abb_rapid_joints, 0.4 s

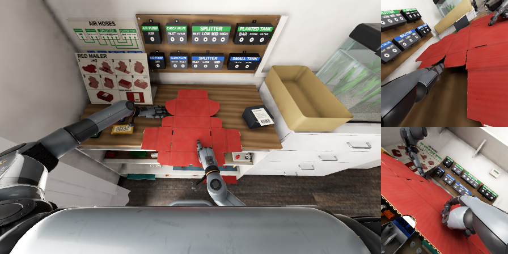R joints -21 28 -46 103 -88 -35 103, 406 -62 781, 59 6 -80, 79 14 60, 0, tips 35 79 93, 30 110 121, 6 40 65, -13 38 59. L joints 35 55 -51 83 98 -38 -45, 612 223 789, 7 -14 -99, -56 81 -15, 28, tips 57 -104 74, 33 -143 96, 6 -153 101, -22 -144 97. Torso joints 679. Base. Head 0 55. Camera 122 0 1423, 57 0 -82, 0 -100 0
T_ROB_R: MoveAbsJ [-21.4,28.0,-46.0,103.3,-88.2,-34.8,102.6], vmax, fine, tool0;
T_ROB_R: g_MoveTo 0.0;
T_ROB_R: Set_thumb [35.1,78.9,92.8];
T_ROB_R: Set_index [29.5,110.3,120.6];
T_ROB_R: Set_middle [5.6,40.3,64.8];
T_ROB_R: Set_ring [-13.0,37.8,59.2];
T_ROB_L: MoveAbsJ [35.3,55.1,-50.5,82.6,97.8,-37.7,-45.1], vmax, fine, tool0;
T_ROB_L: g_MoveTo 27.7;
T_ROB_L: Set_thumb [57.0,-103.5,74.1];
T_ROB_L: Set_index [33.3,-142.8,96.1];
T_ROB_L: Set_middle [5.6,-152.7,101.5];
T_ROB_L: Set_ring [-21.9,-144.3,96.9];
Set_torso [679.4];
Set_base [0.0,0.0,0.0];
Set_head [-0.1,55.0];

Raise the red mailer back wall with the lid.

T_ROB_R: MoveAbsJ [-21.6,27.5,-45.8,103.4,-86.4,-34.2,100.6], vmax, fine, tool0;
T_ROB_R: Set_thumb [35.5,75.2,96.3];
T_ROB_R: Set_index [29.7,109.4,120.6];
T_ROB_R: Set_middle [5.6,40.8,64.6];
T_ROB_R: Set_ring [-13.2,37.1,59.8];
T_ROB_L: MoveAbsJ [40.9,45.3,-52.9,74.1,97.7,-37.9,-48.3], vmax, fine, tool0;
T_ROB_L: g_MoveTo 28.1;
T_ROB_L: Set_thumb [59.0,-103.2,74.2];
T_ROB_L: Set_index [33.7,-142.8,96.1];
T_ROB_L: Set_middle [5.6,-152.3,101.8];
T_ROB_L: Set_ring [-22.3,-144.3,97.0];
